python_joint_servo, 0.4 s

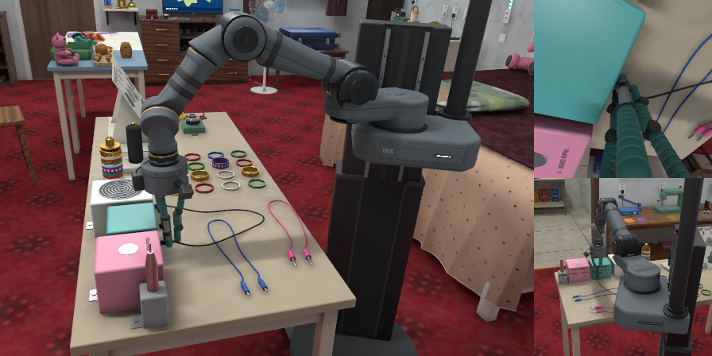R joints 59 5 60 83 -11 45 13, 334 -512 49, -1 3 -100, -100 -2 1, 14. Torso joints 800. Base. Camera 1216 -186 652, -90 -11 -43, -14 99 5
arm.servo_j([1.025, 0.079, 1.055, 1.442, -0.194, 0.790, 0.233])
arm.gripper.move(0.014)
torso.move(0.800)
base.move(0.000, 0.000, 0.000)

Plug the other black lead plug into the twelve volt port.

arm.servo_j([1.023, 0.083, 1.048, 1.464, -0.188, 0.771, 0.237])
arm.gripper.move(0.000)
